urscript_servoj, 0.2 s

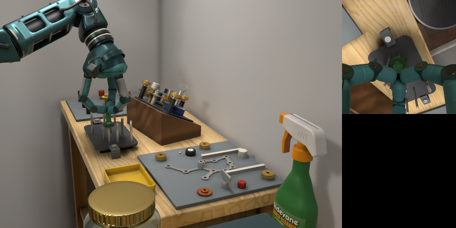R joints -29 -1 111 -40 -100 -110, 374 81 94, 0 0 -100, -62 79 0, 6, tips 0 -13 136, 9 5 136, -10 5 136. Torso joints 775. Base. Camera 290 -766 379, 25 91 -32, 96 -27 1
servoj([-0.5019, -0.0217, 1.9443, -0.6992, -1.7375, -1.9229])
rq_move(244)
set_thumb([0.000, -0.013, 0.136])
set_index([0.009, 0.005, 0.136])
set_middle([-0.010, 0.005, 0.136])
set_torso([0.775])
set_base([0.000, 0.000, 0.0000])

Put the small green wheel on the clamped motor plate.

servoj([-0.5071, -0.0212, 1.9236, -0.7017, -1.7283, -1.9094])
rq_move(255)
set_thumb([0.000, -0.007, 0.132])
set_index([0.002, 0.000, 0.131])
set_middle([-0.002, -0.001, 0.130])
